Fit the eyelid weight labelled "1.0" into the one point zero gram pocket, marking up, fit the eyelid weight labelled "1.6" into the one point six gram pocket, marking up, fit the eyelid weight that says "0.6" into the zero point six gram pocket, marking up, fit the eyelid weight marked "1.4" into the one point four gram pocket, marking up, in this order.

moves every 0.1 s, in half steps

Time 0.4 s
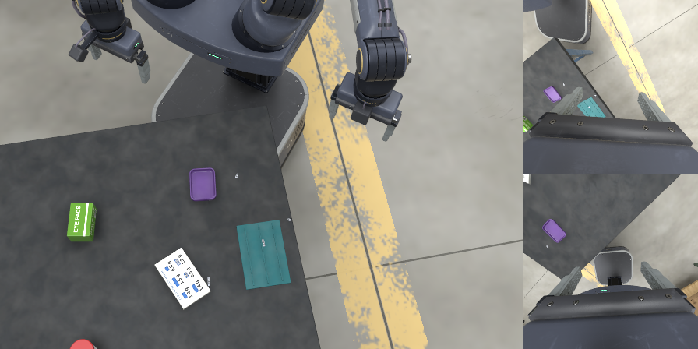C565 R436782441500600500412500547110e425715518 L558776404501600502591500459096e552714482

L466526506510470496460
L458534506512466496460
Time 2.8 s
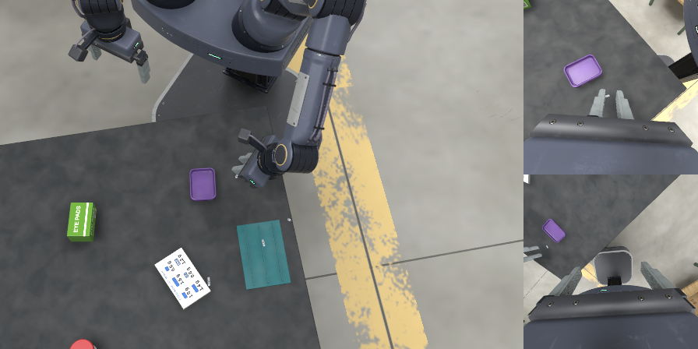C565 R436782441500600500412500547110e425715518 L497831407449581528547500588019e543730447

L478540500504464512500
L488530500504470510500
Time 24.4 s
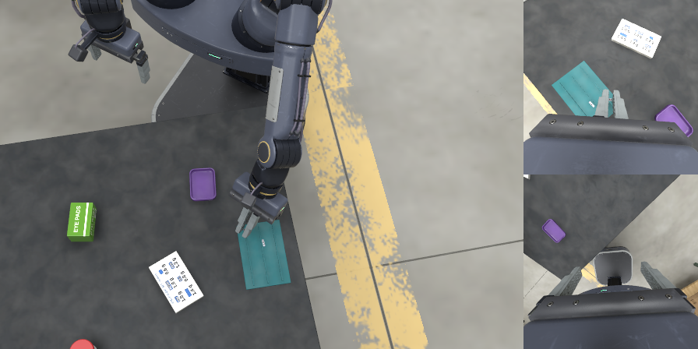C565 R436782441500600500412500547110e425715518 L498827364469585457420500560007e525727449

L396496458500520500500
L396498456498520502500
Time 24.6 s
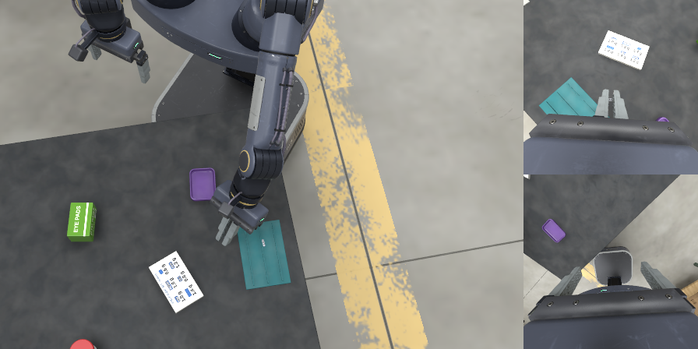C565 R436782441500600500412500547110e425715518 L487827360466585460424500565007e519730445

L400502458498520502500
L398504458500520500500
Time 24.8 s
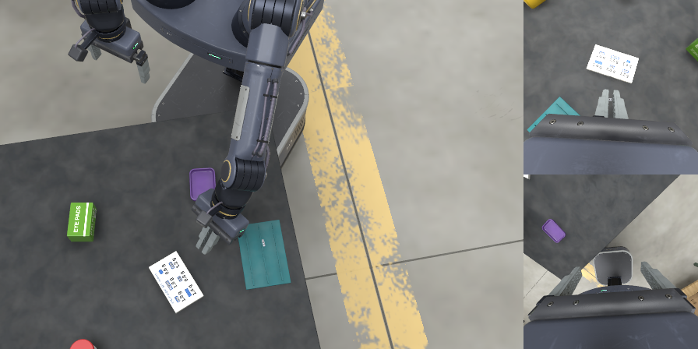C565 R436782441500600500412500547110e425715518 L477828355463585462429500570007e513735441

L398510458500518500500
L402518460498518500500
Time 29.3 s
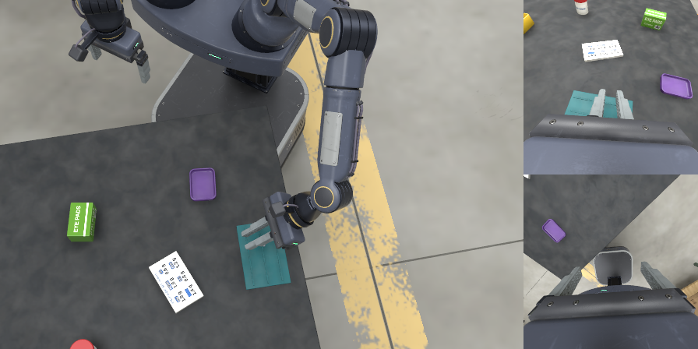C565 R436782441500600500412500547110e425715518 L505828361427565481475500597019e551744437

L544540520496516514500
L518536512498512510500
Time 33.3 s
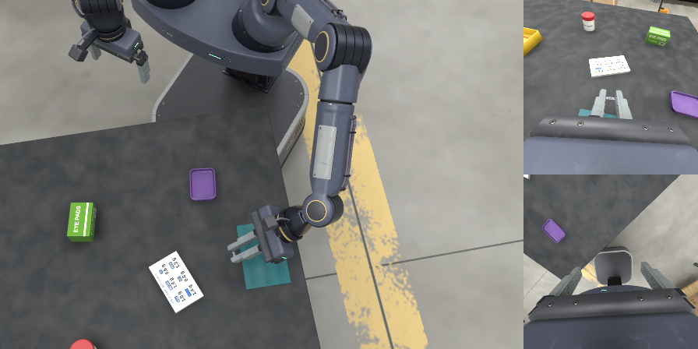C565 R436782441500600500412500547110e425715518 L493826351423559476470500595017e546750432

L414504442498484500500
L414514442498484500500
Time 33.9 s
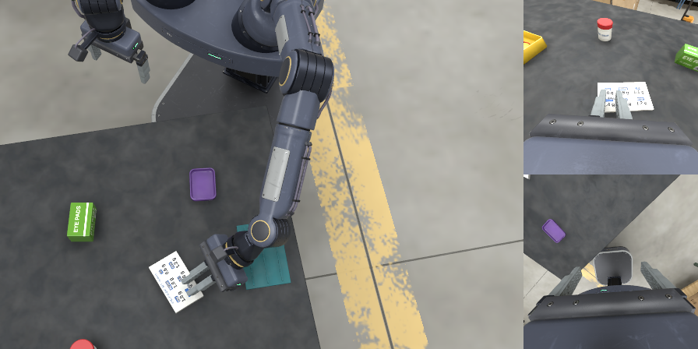C565 R436782441500600500412500547110e425715518 L471833335428559464455499589017e531761423

L494526498498492500500
L500512502
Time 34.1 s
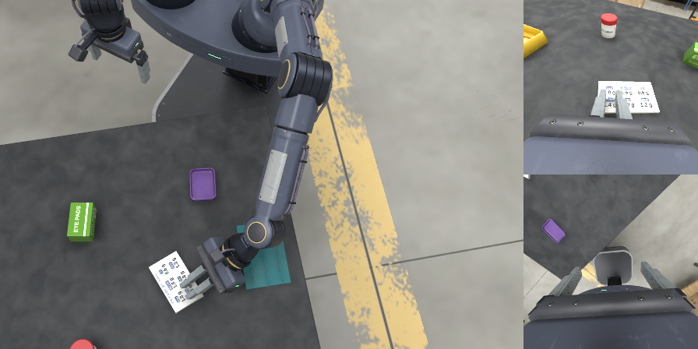C565 R436782441500600500412500547110e425715518 L470836335429559461452500588017e531762423

L500504502
hold
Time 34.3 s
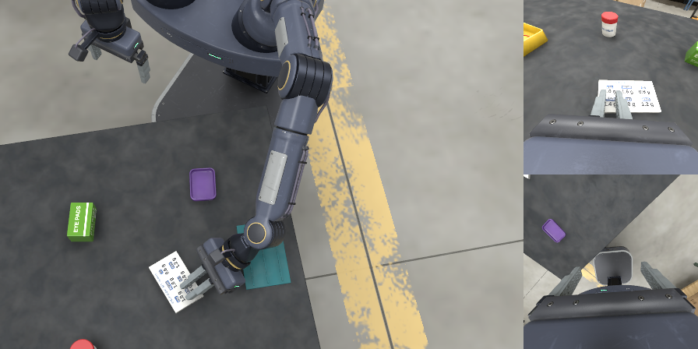C565 R436782441500600500412500547110e425715518 L470837334429559461452500588017e531763423

hold
hold
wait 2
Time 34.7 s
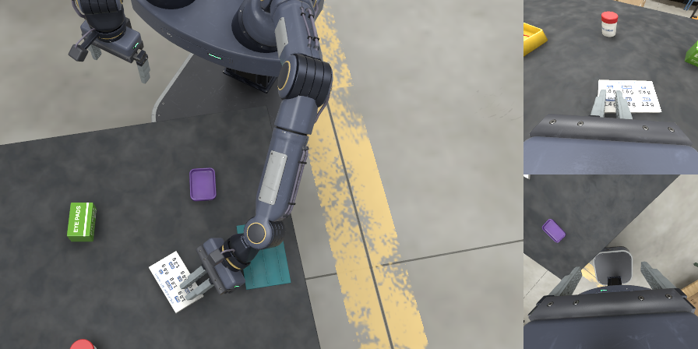C565 R436782441500600500412500547110e425715518 L470837334429559461452500588017e531763423

L500498502500488500500
L502498502500478500500
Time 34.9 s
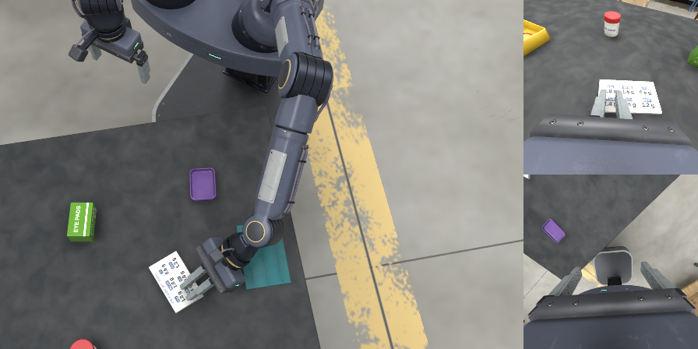C565 R436782441500600500412500547110e425715518 L470837334431559458447500585017e531762423

L500496504500482500500
hold
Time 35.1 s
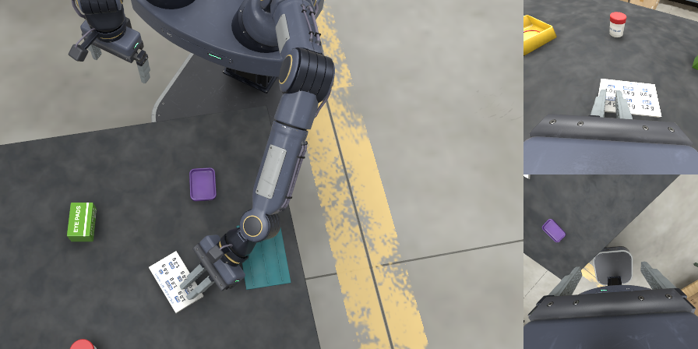C565 R436782441500600500412500547110e425715518 L470837335434559454443500582017e531760424

hold
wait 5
L500498502500500500507
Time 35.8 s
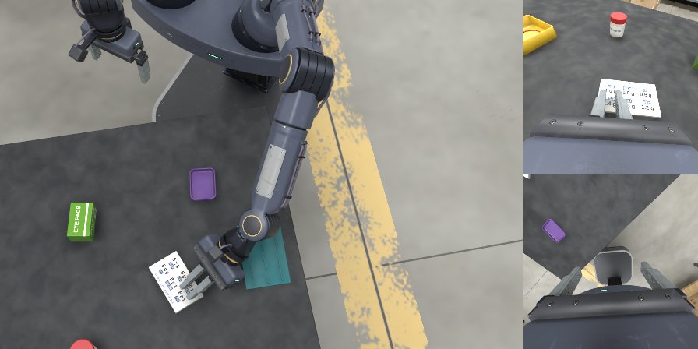C565 R436782441500600500412500547110e425715518 L470837334434559454443500582017e531760424

hold
hold
hold
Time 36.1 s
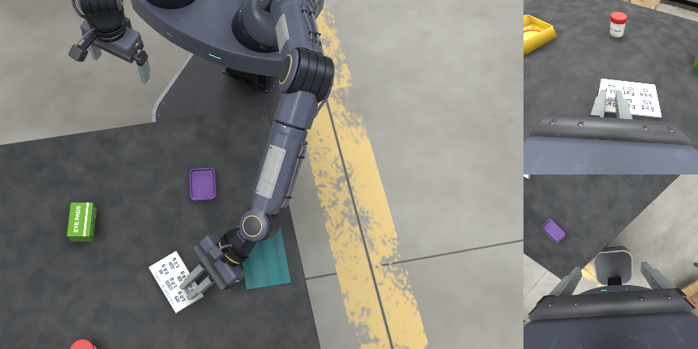C565 R436782441500600500412500547110e425715518 L470837334434559454443500582022e531760424

hold
hold
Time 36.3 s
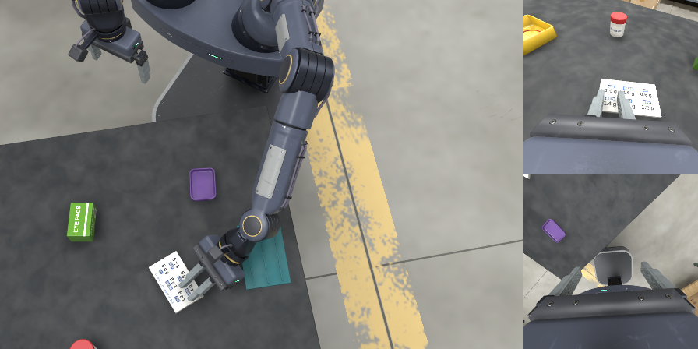C565 R436782441500600500412500547110e425715518 L470837334434559454443500582024e531760424

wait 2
L500490502
L500480504500500498540
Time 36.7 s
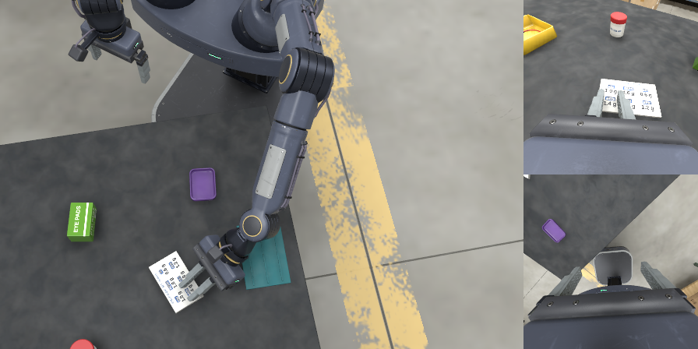C565 R436782441500600500412500547110e425715518 L471837334434559454443500582024e531760424

L502468508506500490540
L504458512512500482540
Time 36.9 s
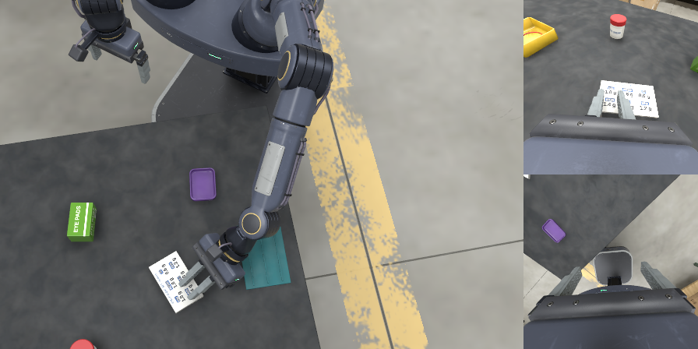C565 R436782441500600500412500547110e425715518 L471834335435561455443500582024e529757425

L506446520518500476540
L510438528520500470540
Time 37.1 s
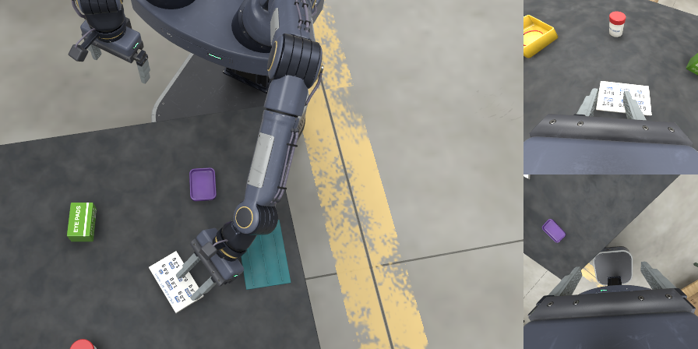C565 R436782441500600500412500547110e425715518 L471829336440569459443500582054e523751428

L514434534522500468540
L514436536522500468540
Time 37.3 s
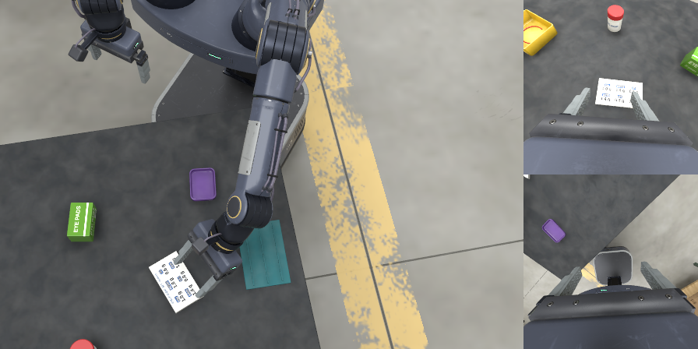C565 R436782441500600500412500547110e425715518 L473823340448578464443500582082e517746432

L516444534522500468528
L514456530522500468500
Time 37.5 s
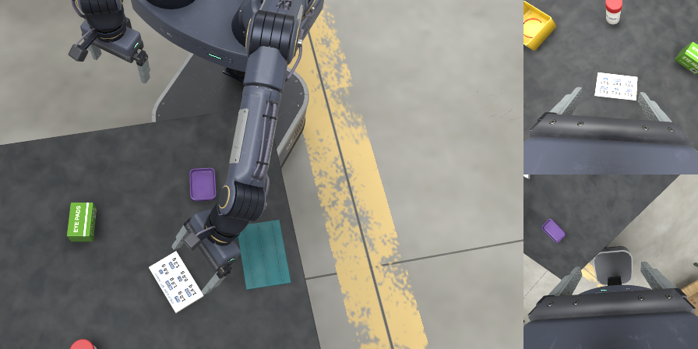C565 R436782441500600500412500547110e425715518 L474817343458586470443500582110e513743434

L510470522518500474500
L506480516512500482500
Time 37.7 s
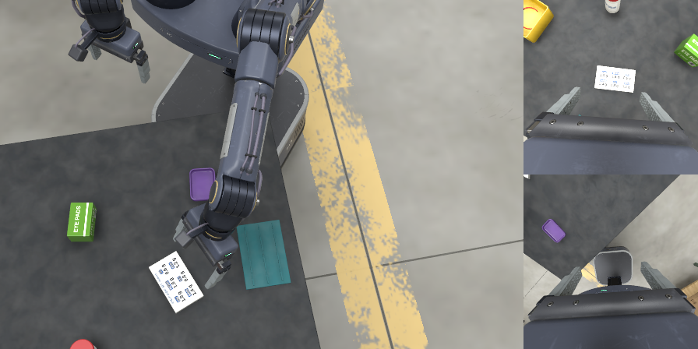C565 R436782441500600500412500547110e425715518 L476813345466591476443500582110e509744435

L504490510506500490500
hold
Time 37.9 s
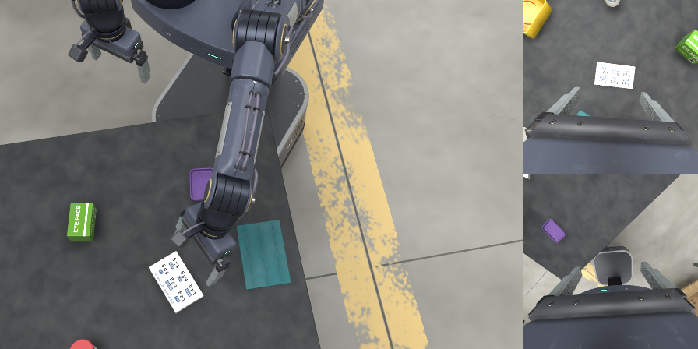C565 R436782441500600500412500547110e425715518 L476812346470593478443501582110e508744435

hold
hold
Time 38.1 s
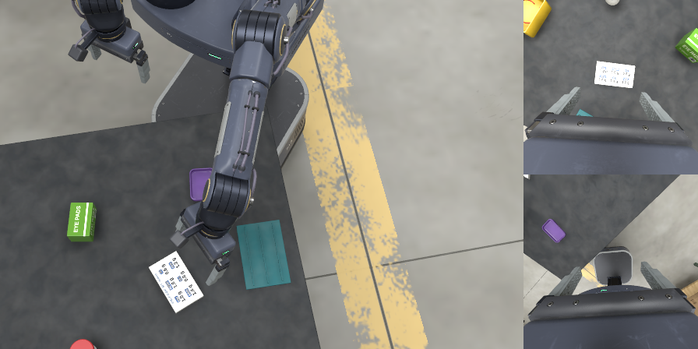C565 R436782441500600500412500547110e425715518 L476812346471593479443501582110e508744435

hold
hold
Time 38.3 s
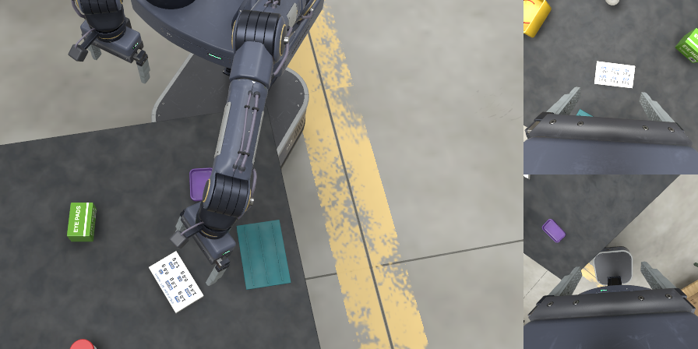C565 R436782441500600500412500547110e425715518 L476812346470593479443501582110e508744435

hold
hold
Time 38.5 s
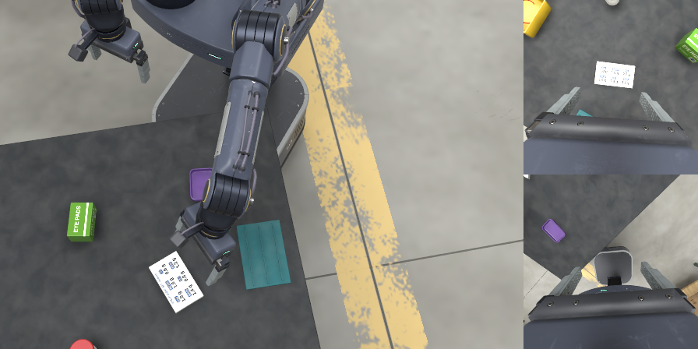C565 R436782441500600500412500547110e425715518 L476812346470593479443501582110e508744435

hold
hold
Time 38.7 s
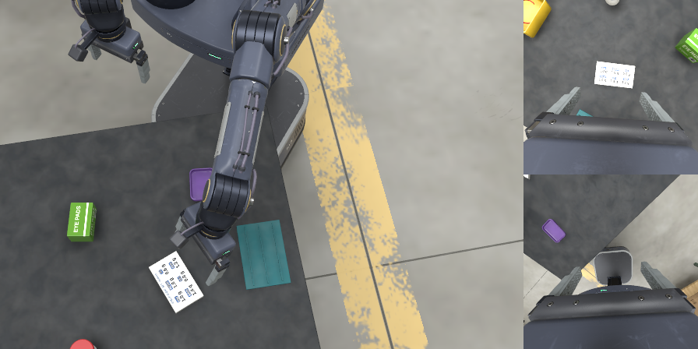C565 R436782441500600500412500547110e425715518 L476812346470593479443501582110e508744435

done
